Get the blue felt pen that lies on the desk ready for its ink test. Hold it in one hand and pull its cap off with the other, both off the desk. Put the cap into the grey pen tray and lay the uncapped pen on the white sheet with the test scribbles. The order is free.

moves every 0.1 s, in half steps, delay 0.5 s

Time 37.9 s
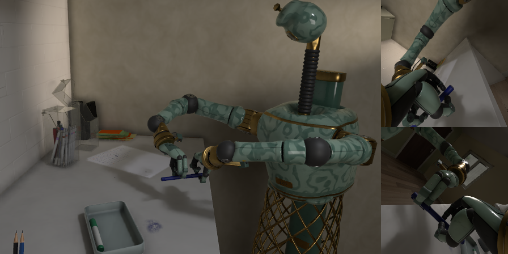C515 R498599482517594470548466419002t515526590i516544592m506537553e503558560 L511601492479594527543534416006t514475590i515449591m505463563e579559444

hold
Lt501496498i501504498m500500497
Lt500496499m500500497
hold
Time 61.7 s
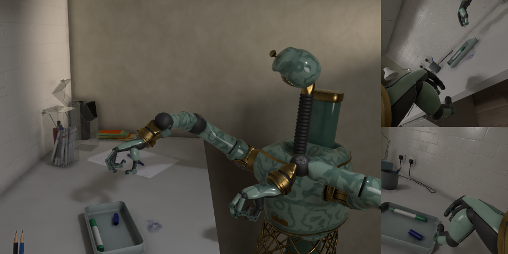C515 R457591467490586451404479482012t514522591i514557592m506537562e509571542 L537604436469594486586534538010t514477591i515444591m505464562e621579426

hold
R502500501
hold
hold
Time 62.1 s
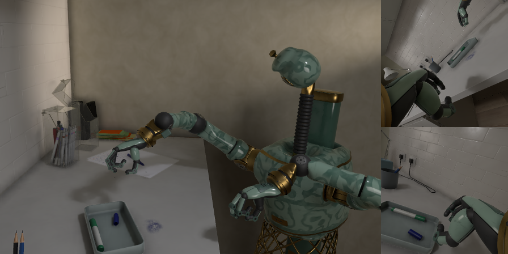C515 R457591467490587451404479482012t514522591i514557592m506537562e509571542 L537604436469594486586534538010t514477591i515444591m505464562e621579426

hold
hold
hold
hold
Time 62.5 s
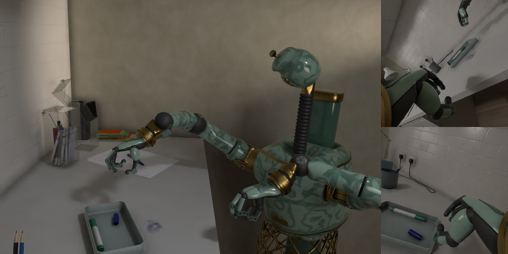C515 R457591467490587451404479482012t514522591i514557592m506537562e509571542 L537604436469594486586534538010t514477591i515444591m505464562e621579426

done
